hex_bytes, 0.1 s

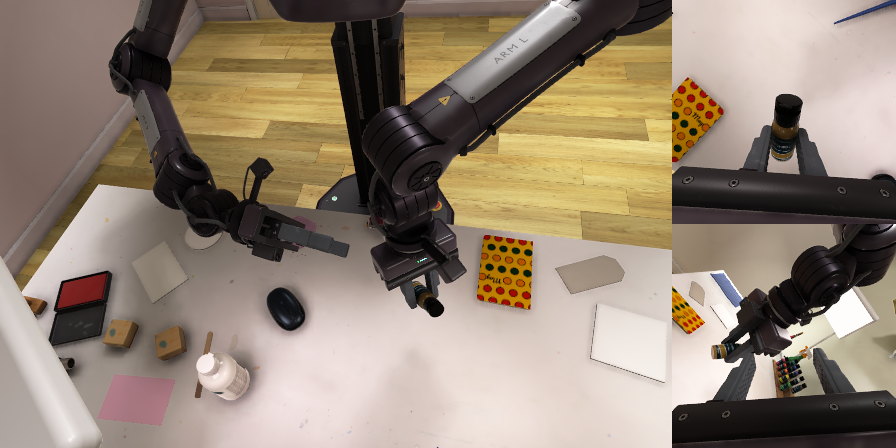R -84 482 299, 92 0 -39, -17 -90 -39, 66. L 38 595 268, 9 97 -21, -92 0 -40, 27. Camera 1461, -13 81 57, 99 16 0

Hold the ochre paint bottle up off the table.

80080080080080080067383C8037CB7A48E28F8D84
